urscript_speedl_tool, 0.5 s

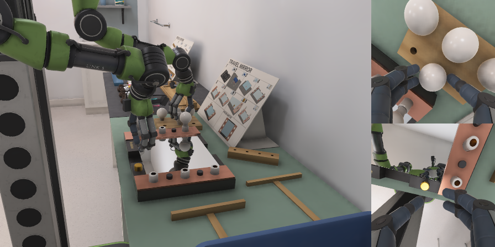R -115 373 784, 0 100 0, 58 0 -81, 31, tips 0 -24 145, 12 23 146, -12 23 146. L -11 444 1201, -19 97 -18, 68 26 68, 44, tips 0 31 145, 12 -30 147, -12 -30 147. Base. Camera 505, 1 37 93, 100 -3 0

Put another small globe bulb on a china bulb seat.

speedl(in_tool([0.000, 0.000, 0.000, 0.00, 0.00, 0.00]), a=5) # right
rq_move(193) # right
set_thumb([0.000, 0.000, 0.000]) # right
set_index([0.000, 0.000, 0.000]) # right
set_middle([0.000, 0.000, 0.000]) # right
speedl(in_tool([0.000, 0.000, 0.000, 0.00, 0.00, 0.00]), a=5) # left
rq_move(205) # left
set_thumb([0.000, -0.014, -0.001]) # left
set_index([0.000, 0.011, -0.001]) # left
set_middle([0.000, 0.009, 0.000]) # left
set_base([0.000, 0.000, 0.000])
